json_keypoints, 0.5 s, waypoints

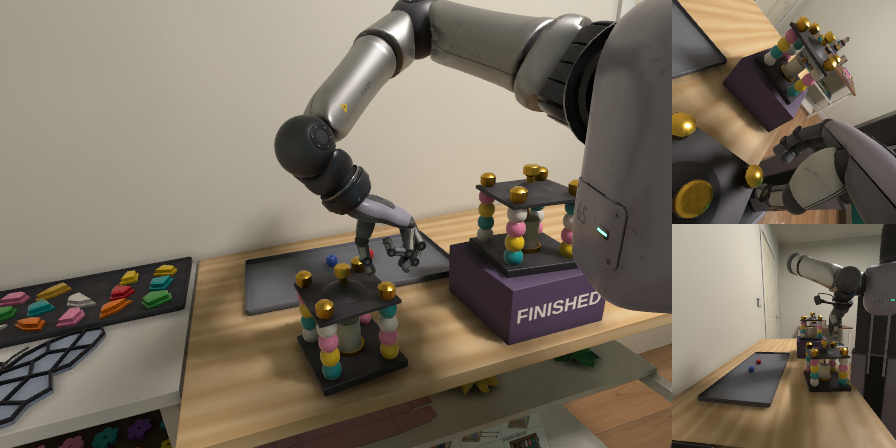R 303 -163 989, 0 0 -100, -92 -39 0, 35, tips 12 15 104, 20 63 106, 5 63 105, -8 34 55. Base. Camera 255 316 1239, 22 -91 -36, -98 -20 -9
{"arm": {"points": [302.5, -163.1, 1109.1, 328.2, -152.4, 989.1, 277.6, -174.1, 989.0], "thumb": [12.3, 15.1, 104.4], "index": [20.0, 62.7, 105.7], "middle": [5.2, 62.7, 105.2], "ring": [-8.3, 34.1, 55.0]}, "base": [0.0, 0.0, 0.000]}

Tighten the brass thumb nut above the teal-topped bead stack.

{"arm": {"points": [304.4, -163.3, 1086.2, 330.2, -152.5, 966.2, 279.1, -174.3, 966.1], "thumb": [12.0, 14.8, 104.6], "index": [20.4, 62.3, 105.7], "middle": [5.2, 62.9, 105.3], "ring": [-8.4, 33.9, 54.5]}, "base": [0.0, 0.1, 0.000]}
